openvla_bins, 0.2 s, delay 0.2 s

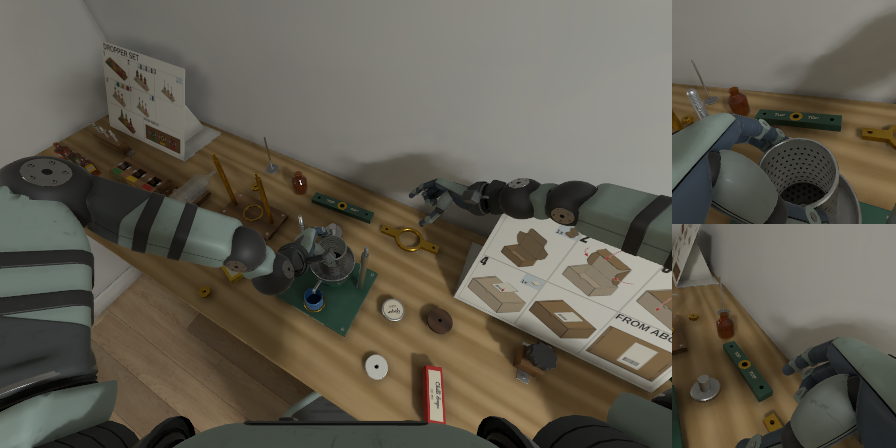R 185 -36 633, -66 50 56, -11 -80 59, 47, tips 13 -1 104, 13 80 105, 5 36 62, -8 34 55. L -13 58 644, 61 33 72, 26 78 -57, 61, tips 13 -2 105, 20 -76 106, 5 -76 105, -8 -37 47. Base. Head 0 54. Camera 694, 0 -59 -81

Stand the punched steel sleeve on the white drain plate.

128 128 128 128 128 128 149 128 128 128 128 128 128 128 128 128 128 128 128 128 125 124 128 128 128 211 128 130 128 128 126 128 128 126 128 128 128 128 128 128 128 128 128
